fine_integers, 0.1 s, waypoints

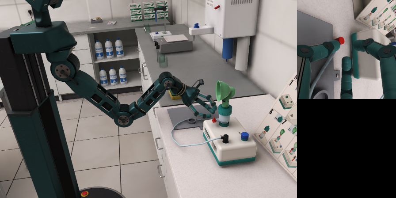R 698 26 62, 78 -43 -46, -22 -87 45, 27, tips 0 -22 153, 19 11 152, -19 11 152. Base. Camera 575 -1030 682, -13 88 -46, 99 11 -7
69791,2637,6240,23153,172,12267,2714,0,-2179,15253,1913,1104,15232,-1882,1086,15237,0,0,0

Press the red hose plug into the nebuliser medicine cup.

70429,2304,5724,23159,181,12273,2449,0,-1979,15153,1713,1004,15132,-1682,987,15137,-99,0,-8
